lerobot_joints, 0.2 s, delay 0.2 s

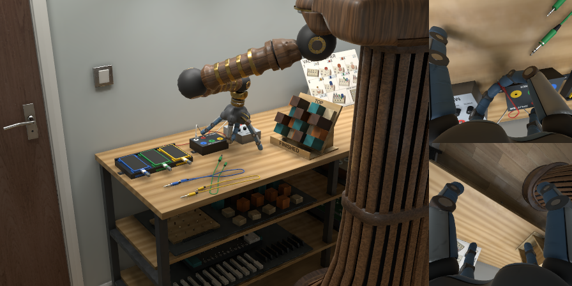R joints 100 83 -89 134 86 -96 -57, 411 -497 283, 0 0 -100, 0 100 0, 195, tips 0 -110 179, 109 0 179, 0 109 179, -109 0 179. L joints 60 70 -110 109 56 -80 16, 612 304 35, 10 11 -99, -75 66 0, 4, tips 0 11 163, 135 0 167, 0 -13 163, -137 0 166. Torso joints 405. Base. Camera -1331 1165 938, 85 -34 -39, -38 -93 -1
{"right_j1.pos": 100.4, "right_j2.pos": 82.6, "right_j3.pos": -88.6, "right_j4.pos": 133.7, "right_j5.pos": 85.6, "right_j6.pos": -96.1, "right_j7.pos": -57.0, "right_grip.pos": 100, "right_thumb_x.pos": 0.0, "right_thumb_y.pos": -109.6, "right_thumb_z.pos": 178.9, "right_index_x.pos": 109.5, "right_index_y.pos": 0.0, "right_index_z.pos": 179.0, "right_middle_x.pos": 0.0, "right_middle_y.pos": 109.4, "right_middle_z.pos": 179.0, "right_ring_x.pos": -109.4, "right_ring_y.pos": 0.0, "right_ring_z.pos": 179.0, "left_j1.pos": 60.0, "left_j2.pos": 70.1, "left_j3.pos": -110.5, "left_j4.pos": 108.8, "left_j5.pos": 55.7, "left_j6.pos": -80.4, "left_j7.pos": 15.7, "left_grip.pos": 2, "left_thumb_x.pos": 0.0, "left_thumb_y.pos": 10.6, "left_thumb_z.pos": 162.8, "left_index_x.pos": 134.5, "left_index_y.pos": 0.0, "left_index_z.pos": 166.6, "left_middle_x.pos": 0.4, "left_middle_y.pos": -12.9, "left_middle_z.pos": 162.7, "left_ring_x.pos": -136.6, "left_ring_y.pos": 0.0, "left_ring_z.pos": 165.6, "t1.pos": 405.1, "forward.pos": 0.0, "left.pos": 0.0, "turn_left.pos": 0.0}

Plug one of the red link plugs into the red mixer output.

{"right_j1.pos": 100.4, "right_j2.pos": 82.6, "right_j3.pos": -88.6, "right_j4.pos": 133.7, "right_j5.pos": 85.6, "right_j6.pos": -96.1, "right_j7.pos": -57.0, "right_grip.pos": 100, "right_thumb_x.pos": 0.0, "right_thumb_y.pos": -109.6, "right_thumb_z.pos": 178.9, "right_index_x.pos": 109.4, "right_index_y.pos": 0.0, "right_index_z.pos": 179.0, "right_middle_x.pos": 0.0, "right_middle_y.pos": 109.4, "right_middle_z.pos": 179.0, "right_ring_x.pos": -109.4, "right_ring_y.pos": 0.0, "right_ring_z.pos": 179.0, "left_j1.pos": 60.0, "left_j2.pos": 69.8, "left_j3.pos": -110.7, "left_j4.pos": 107.9, "left_j5.pos": 55.4, "left_j6.pos": -79.8, "left_j7.pos": 15.1, "left_grip.pos": 0, "left_thumb_x.pos": 0.0, "left_thumb_y.pos": 8.3, "left_thumb_z.pos": 161.2, "left_index_x.pos": 135.8, "left_index_y.pos": 0.0, "left_index_z.pos": 165.4, "left_middle_x.pos": -0.2, "left_middle_y.pos": -10.3, "left_middle_z.pos": 160.8, "left_ring_x.pos": -139.8, "left_ring_y.pos": 0.0, "left_ring_z.pos": 162.9, "t1.pos": 405.0, "forward.pos": 0.0, "left.pos": 0.0, "turn_left.pos": 0.0}
